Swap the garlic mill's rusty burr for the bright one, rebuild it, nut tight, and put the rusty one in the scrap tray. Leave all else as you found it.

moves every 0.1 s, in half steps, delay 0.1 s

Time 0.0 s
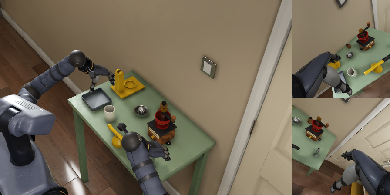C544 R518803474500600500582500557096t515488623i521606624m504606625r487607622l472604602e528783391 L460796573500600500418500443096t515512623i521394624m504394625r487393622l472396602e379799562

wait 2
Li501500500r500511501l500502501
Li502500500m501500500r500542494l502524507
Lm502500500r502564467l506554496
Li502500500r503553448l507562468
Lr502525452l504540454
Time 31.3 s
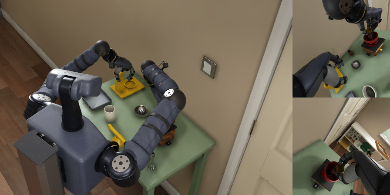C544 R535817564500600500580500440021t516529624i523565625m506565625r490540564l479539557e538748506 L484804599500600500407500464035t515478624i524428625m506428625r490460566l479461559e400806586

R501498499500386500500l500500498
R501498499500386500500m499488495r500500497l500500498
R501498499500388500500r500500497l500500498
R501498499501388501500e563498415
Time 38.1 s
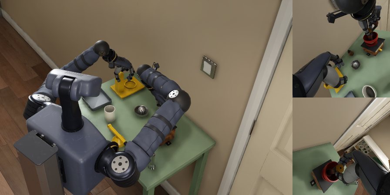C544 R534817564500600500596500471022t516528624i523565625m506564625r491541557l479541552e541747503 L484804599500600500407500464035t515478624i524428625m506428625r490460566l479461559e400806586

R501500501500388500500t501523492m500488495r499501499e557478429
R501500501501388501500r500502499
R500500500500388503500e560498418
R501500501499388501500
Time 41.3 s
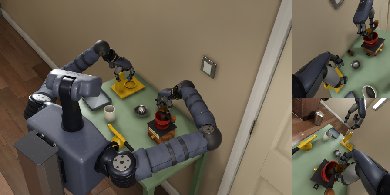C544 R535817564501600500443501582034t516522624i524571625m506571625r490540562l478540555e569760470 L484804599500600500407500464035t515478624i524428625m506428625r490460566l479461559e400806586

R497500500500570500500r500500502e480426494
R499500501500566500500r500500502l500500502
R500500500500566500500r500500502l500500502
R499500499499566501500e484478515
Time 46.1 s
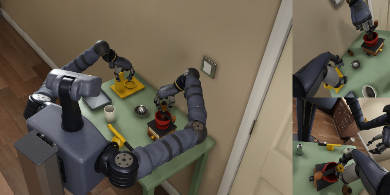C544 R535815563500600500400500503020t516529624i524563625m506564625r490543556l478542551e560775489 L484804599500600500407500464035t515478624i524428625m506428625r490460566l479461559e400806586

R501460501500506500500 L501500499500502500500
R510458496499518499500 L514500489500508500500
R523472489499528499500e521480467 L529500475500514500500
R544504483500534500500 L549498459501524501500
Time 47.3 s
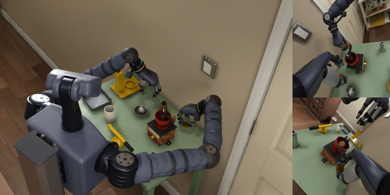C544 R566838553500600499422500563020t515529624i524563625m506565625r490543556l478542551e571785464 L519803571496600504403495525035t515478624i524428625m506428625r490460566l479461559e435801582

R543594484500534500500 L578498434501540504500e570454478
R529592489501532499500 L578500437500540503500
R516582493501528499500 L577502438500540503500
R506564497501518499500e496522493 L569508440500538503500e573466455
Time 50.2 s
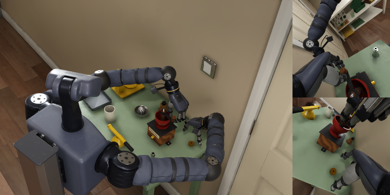C544 R573850551500600500441500581095t515491624i524601626m506602625r490540566l479539560e572789457 L546819550492599509431488571021t515472624i524436625m506436625r490460566l479461559e459784571

Lt500496500i500505500m500505500
Lt500499500i500503500m500505500
Li500501500m501500500
Lt500490497i499505498m500504498r500500499l500500499
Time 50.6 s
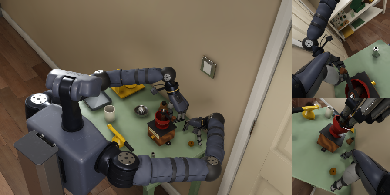C544 R573850551500600500441500581096t515491624i524602626m506602625r490540566l479539560e572789457 L546819550492599509431488571016t515471624i524439626m506440626r490460566l479461559e459784571

Lt501481494i498509497m500507496r500500497l500500497
L497498500l501500497
L499486499i498510497m500508497r500500497e498482504
L500472500t502483495r500500497l501499497
L500460503496500496500t502482494m499509496
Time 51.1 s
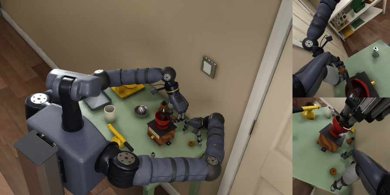C544 R573850551500600500441500581096t515491624i524602626m506602625r490540566l479539560e572789457 L546817550492599509431488571013t515469624i524440626m506441625r490460563l479461556e459781571

L497454503489500491500r500500497
L496456504486500488500t502479493i498511496m499510495r500499497l500500498
L496462504488500490500t503477491i498513495l500500498
L499478501t503476491m500511495r500499497l500500498
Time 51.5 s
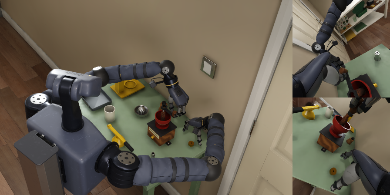C544 R573850551500600500441500581096t515491624i524602626m506602625r490540566l479539560e572789457 L546808550498600502430498571013t515468624i524440626m506441625r490460559l479460553e456780573

L500492500499500499500l500499498
Lr500499498
hold
L497498503
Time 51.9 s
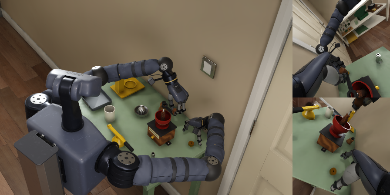C544 R573850551500600500441500581096t515491624i524602626m506602625r490540566l479539560e572789457 L546806550500600500430500572013t515468624i524440625m506441625r490459557l478459551e456780574

L489494505r499499499l500499500
R499496499500502500500 L476492509
R497482500500508500500 L454508516
R494466503500514500500 L433528522
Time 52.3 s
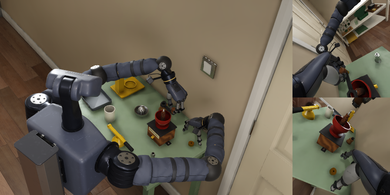C544 R573849551500600500442500581096t515491624i524602626m506602625r490540566l479539560e572789457 L544805551500600500430500572013t515468624i524440625m506441625r490458556l478458551e454780575

R476458509500520500500e507468487 L419544528
R456456514500526500500 L416552530e416542539
R439450520500532500500 L417558529497502500500e413540533
R427444525500536500500 L417558529
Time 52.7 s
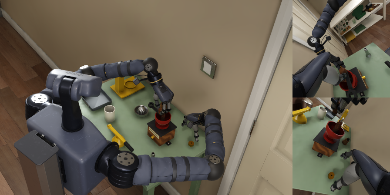C544 R568842552500600500454500589096t515491624i524602626m506602625r490540566l479539560e574783454 L528814557500600500430500571013t515468624i524440625m506441625r489458556l478458551e438789584

R420444526500538500500 L417558529
R419444528500540500500 L419558530
R420442526499540501500 L424568528
R423444526500540503500 L434576524500502500500
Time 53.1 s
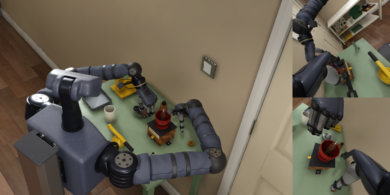C544 R549828558501600500484500599096t515491624i524602626m506603625r490540566l479539560e573771459 L508828564501600499431501572013t515468624i524440625m506441625r489458556l478458551e415799588

R431452524501534501500 L450586517
R444462520500528500500 L464592512499502501500e458532490
R464484512500522500500 L479590507
R481508507500514500500 L490580504
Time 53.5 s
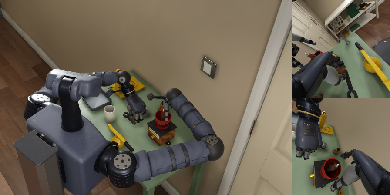C544 R537819563500600500505500600096t515491624i524602626m506603625r490540566l479539560e571767466 L499845567501600499432501573013t515468624i524440625m506441625r489458556l478458551e406805587

R493532501499506501500 L499562499
R499546499t500505500i500498500m500496500e498514507 L501544499t503482494i498510497m500509496
R501548499t500506500i500497500m500495500 L501526499t501494499i499503499m500503499
R500538500t500506500i500497500m500495500 L500512500t500501500i500499500m500499500
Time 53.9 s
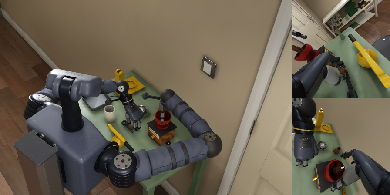C544 R534826563500600499512501599092t515494624i524601626m506601625r490540566l479539560e570769469 L497860567500600498432501573013t515468624i524440626m506441625r489458556l478458551e405811584

R499522499t500505500i500496500m500495500 Lt500502500i500498500m500498500
Rt500506500i500496500m500495500 Lt500503500i500497500m500496500
Rt500506500i500496500m500495500 Lt500504500i500496500m500496500
Rt500506500i500497499m500495500 L500498500t500510500i500489500m500488500r500500503l501502502
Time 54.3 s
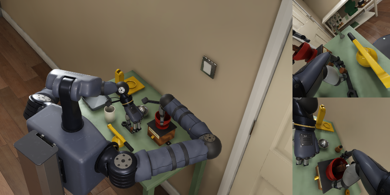C544 R534830563500600499512501599081t515500624i524596626m506595625r490540566l479539560e570771469 L498860567500600499432501573018t515471624i524438626m506438625r489458556l478458551e405811584

Rt500501500i500497500m500495500 L500486500t500507500i500491500m500490500r500501504l500501503
Ri500496500m501500500 L500472500m500493500r501502507l501502506
Ri500494500 L500458500r500500504
R500500500i500495500m500501500 L500450500r500500504l500500502
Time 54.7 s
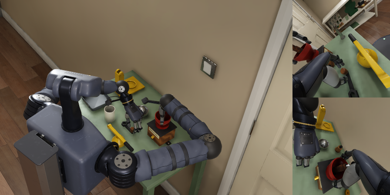C544 R534830563500600499512501599076t515501624i524592626m507593625r490540566l479539560e570771469 L497857567500600499432501573036t515479624i524428626m506427625r490459561l478460555e405810585

Rt500508501i499499500m499497500 L500454500r500500502l500500502
Rt501520501i499495501m499491500r500500497l500501498 L499468499r500500502
Rt501529499i499490501m500487499l501500497 L500484500r500500502
Rt501529498i499486501m500486499r500500497 Ll501500501
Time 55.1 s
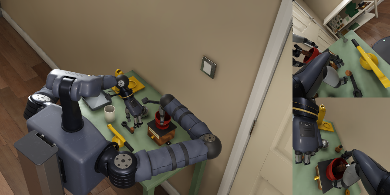C544 R534830563500600499512501599073t515504625i524592626m506592625r490540565l479539559e570771469 L497848567501600499432501573036t515479624i524428626m506427625r490459564l478461558e405807586

Rt501527497i499486500r500500497l501500497 L500500500r500501501l501500501
Rr500500497 Lr500501501
R500496500l500500498
R500478500r500500497l500500498
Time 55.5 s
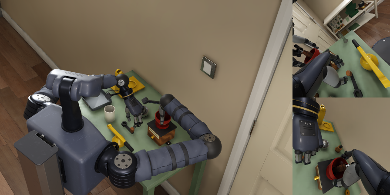C544 R534830563500600499512501599072t515504624i524591626m506592625r490540561l479539555e570771469 L497848567500600499432501573036t515479624i524428626m506427625r490460566l479461559e405807586

R500454500
R500438500t501527498r500501497l500501498
R500428500
R500424500
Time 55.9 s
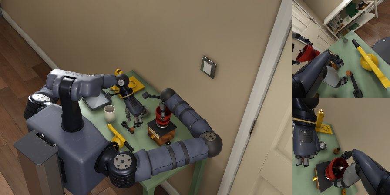C544 R534820563500600499512501599072t515504624i524591626m506592625r490541558l479540553e570767468 L497848567500600499432501573036t515479624i524428626m506427625r490460566l479461559e405807586

R500424500r500501498l500501499e494460500
R500428500e494458497
R500432500 L500496500i499501500m500501500
R509450497r499501499l500501499 L500482500500492500500t500499500
